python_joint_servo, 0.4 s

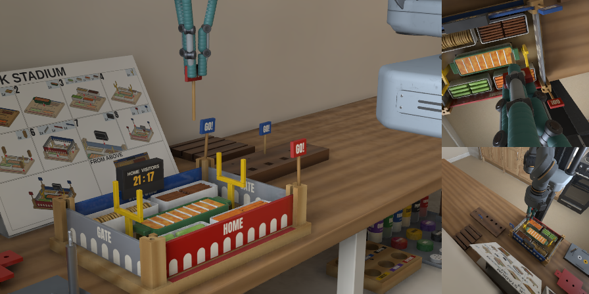R joints 18 -56 27 94 -20 69 -11, 507 181 283, 0 -1 -100, 51 -86 1, 13. Torso joints 911. Base. Camera -331 953 456, 68 -68 -27, -71 -71 0
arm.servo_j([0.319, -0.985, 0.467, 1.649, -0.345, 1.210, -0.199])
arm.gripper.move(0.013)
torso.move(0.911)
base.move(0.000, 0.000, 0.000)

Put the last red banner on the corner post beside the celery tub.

arm.servo_j([0.234, -1.150, 0.483, 1.625, -0.346, 1.223, 0.054])
arm.gripper.move(0.009)
torso.move(0.912)
